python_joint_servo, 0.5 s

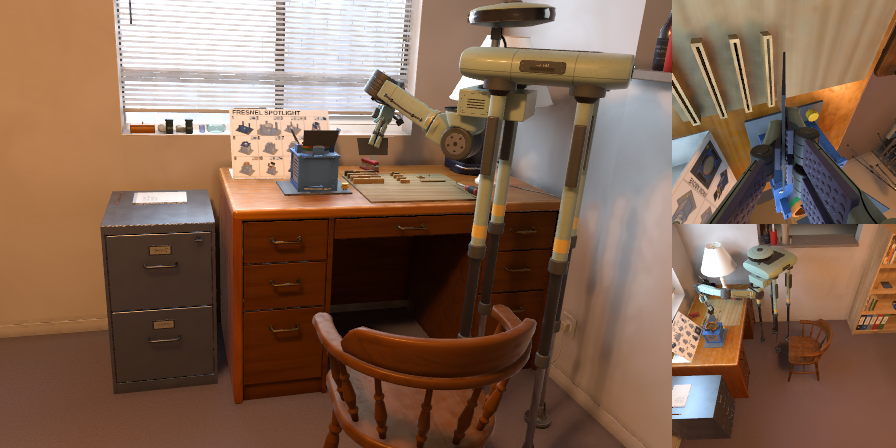R joints 6 116 104 81 72 112 63, 652 -290 168, 8 52 -85, -61 70 37, 1. Torso joints 604. Base. Camera -252 1900 576, 41 -86 -31, -89 -45 5
arm.servo_j([0.101, 2.020, 1.808, 1.415, 1.256, 1.959, 1.099])
arm.gripper.move(0.001)
torso.move(0.604)
base.move(0.000, 0.000, 0.000)

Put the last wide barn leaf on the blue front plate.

arm.servo_j([0.003, 2.067, 1.831, 1.218, 1.348, 1.981, 1.425])
arm.gripper.move(0.000)
